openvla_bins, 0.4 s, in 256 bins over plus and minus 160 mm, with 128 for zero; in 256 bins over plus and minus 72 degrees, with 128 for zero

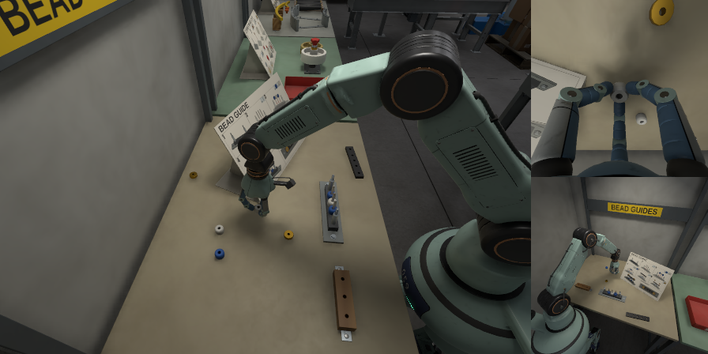R -21 93 805, 0 70 71, -58 58 -57, 22, tips 0 -18 146, 16 9 146, -17 10 146. Base. Camera 703, -1 -70 -71

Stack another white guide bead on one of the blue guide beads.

196 110 113 128 128 128 12 128 128 128 128 128 128 128 128 128 128 128 128
